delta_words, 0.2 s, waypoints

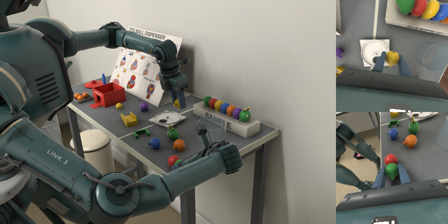R 8 551 787, -53 54 66, 78 -1 63, 33. L 15 487 1085, 18 98 12, 58 -1 -82, 34. Base. Camera 574, -2 43 90, 100 5 0

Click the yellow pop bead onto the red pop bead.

R down 1 tipaway 0 close 33 L left 10 up 2 near 40 cw 13 close 34 B500500500
